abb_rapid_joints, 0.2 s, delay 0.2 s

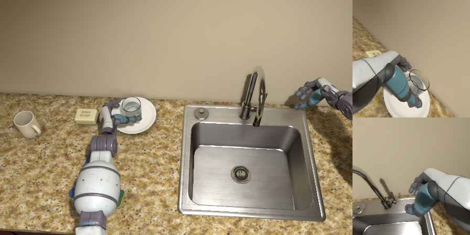R joints -6 71 71 103 67 -79 66, 560 -786 214, 49 28 -83, 45 -89 -4, 41, tips 21 27 153, 30 88 155, 6 88 154. L joints 114 -6 -83 36 82 -21 68, 1049 -321 79, 10 -86 -49, -99 -12 1, 106, tips 21 6 153, 30 -120 155, 6 -120 154. Torso joints 362. Camera 272 66 1202, 44 -37 -81, -66 -75 -1
T_ROB_R: MoveAbsJ [-5.6,71.2,71.2,102.6,66.5,-78.9,66.5], vmax, fine, tool0;
T_ROB_R: g_MoveTo 40.7;
T_ROB_R: Set_thumb [21.1,27.1,152.9];
T_ROB_R: Set_index [30.0,88.2,154.6];
T_ROB_R: Set_middle [5.8,88.1,154.3];
T_ROB_L: MoveAbsJ [114.1,-5.5,-83.0,35.9,81.8,-21.3,68.5], vmax, fine, tool0;
T_ROB_L: g_MoveTo 105.8;
T_ROB_L: Set_thumb [21.5,6.1,153.2];
T_ROB_L: Set_index [29.6,-120.3,154.8];
T_ROB_L: Set_middle [5.7,-119.9,154.4];
Set_torso [362.4];

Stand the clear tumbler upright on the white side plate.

T_ROB_R: MoveAbsJ [-5.6,71.2,71.2,102.7,66.5,-79.0,66.5], vmax, fine, tool0;
T_ROB_R: g_MoveTo 40.8;
T_ROB_R: Set_thumb [21.0,27.0,152.9];
T_ROB_R: Set_index [29.9,88.3,154.5];
T_ROB_R: Set_middle [5.8,88.2,154.3];
T_ROB_L: MoveAbsJ [117.5,6.1,-85.6,51.4,77.9,-23.6,78.2], vmax, fine, tool0;
T_ROB_L: g_MoveTo 110.7;
T_ROB_L: Set_thumb [21.3,7.7,153.2];
T_ROB_L: Set_index [29.6,-122.4,154.8];
T_ROB_L: Set_middle [6.2,-122.9,154.3];
